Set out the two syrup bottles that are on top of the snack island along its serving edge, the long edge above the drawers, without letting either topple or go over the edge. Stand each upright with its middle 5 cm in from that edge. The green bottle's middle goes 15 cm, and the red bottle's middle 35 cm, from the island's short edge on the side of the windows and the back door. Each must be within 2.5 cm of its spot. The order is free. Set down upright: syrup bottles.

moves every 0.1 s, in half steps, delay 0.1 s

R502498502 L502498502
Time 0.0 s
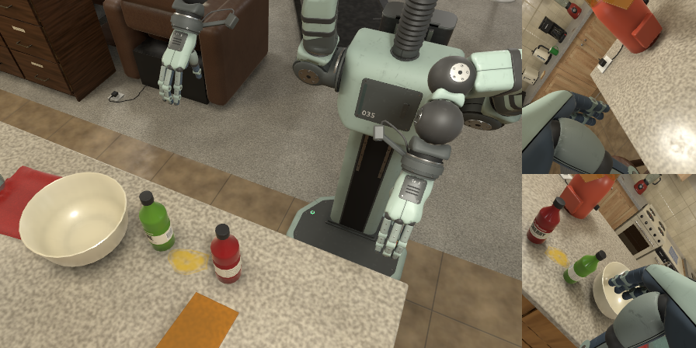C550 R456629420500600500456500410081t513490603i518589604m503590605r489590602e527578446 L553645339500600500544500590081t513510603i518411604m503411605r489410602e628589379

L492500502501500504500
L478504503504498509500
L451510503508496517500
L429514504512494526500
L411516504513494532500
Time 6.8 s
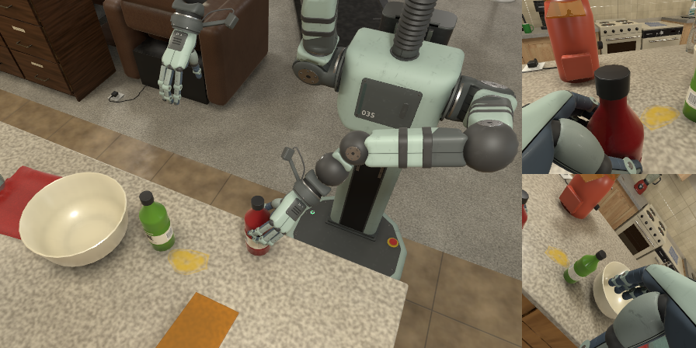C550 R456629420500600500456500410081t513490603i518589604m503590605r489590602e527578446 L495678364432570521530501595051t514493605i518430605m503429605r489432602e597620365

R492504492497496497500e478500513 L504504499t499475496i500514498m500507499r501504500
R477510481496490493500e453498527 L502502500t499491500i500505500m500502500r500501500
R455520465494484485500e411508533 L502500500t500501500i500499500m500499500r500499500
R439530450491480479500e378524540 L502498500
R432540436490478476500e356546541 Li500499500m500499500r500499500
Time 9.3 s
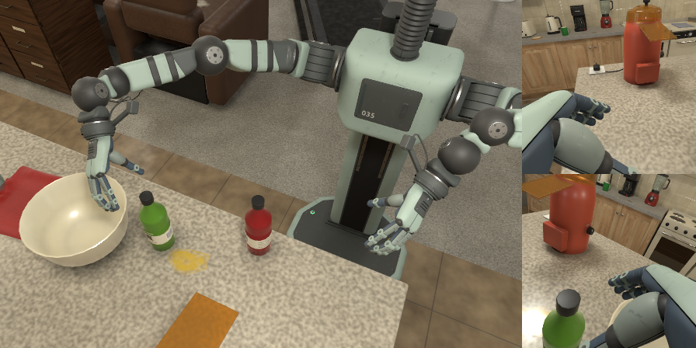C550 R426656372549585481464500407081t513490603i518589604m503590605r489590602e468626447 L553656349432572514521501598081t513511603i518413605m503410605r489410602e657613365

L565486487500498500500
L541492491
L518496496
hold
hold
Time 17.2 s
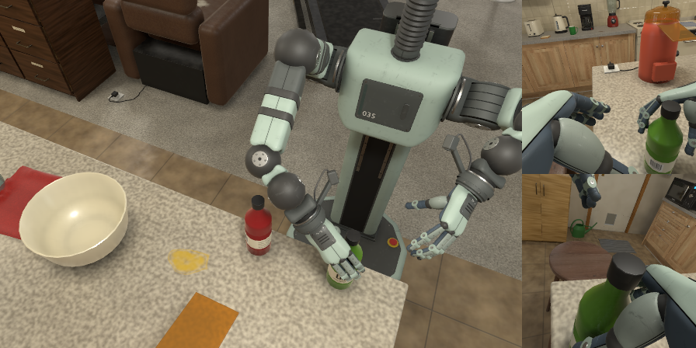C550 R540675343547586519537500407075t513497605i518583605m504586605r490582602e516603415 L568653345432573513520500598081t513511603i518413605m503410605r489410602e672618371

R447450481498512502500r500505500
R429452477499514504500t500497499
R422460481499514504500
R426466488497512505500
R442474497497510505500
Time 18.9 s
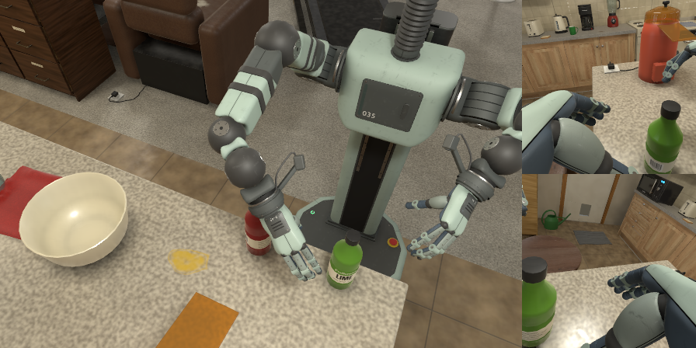C550 R517660337545589511523500403081t513489603i518587605m504589605r490590602e506603420 L568653345432572513519500598081t513511603i518413605m503410605r489410602e672618371

hold
hold
hold
hold
hold
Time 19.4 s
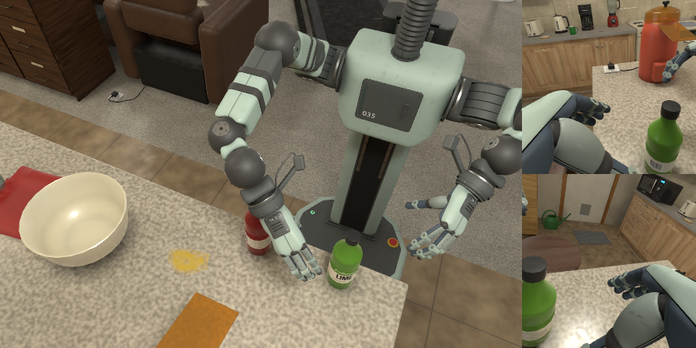C550 R517660337545589511523500403081t513489603i518588605m504589605r490590602e506603420 L568653345432572513519500598081t513511603i518413605m503410605r489410602e672618371

hold
hold
hold
hold
hold
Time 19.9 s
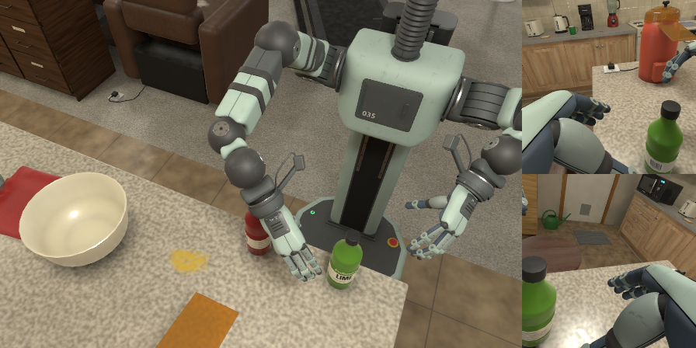C550 R517660337545589511523500403081t513489603i518588605m504589605r490590602e506603420 L568653345432572513519500598081t513511603i518413605m503410605r489410602e672618371

done
